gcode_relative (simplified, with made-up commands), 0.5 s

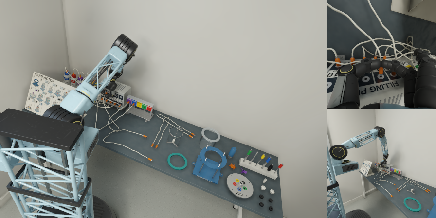R 788 79 921, 0 32 -95, 15 94 31, 0, tips 0 -13 159, 30 95 176, 0 8 161, -30 95 176. Base. Camera -588 -432 2015, 78 1 -62, 15 -97 17

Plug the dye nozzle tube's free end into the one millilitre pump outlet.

G91 G1 X6.7 Y2.2 Z3.7 A-0.5 B-2.7 C1.9 S0.0
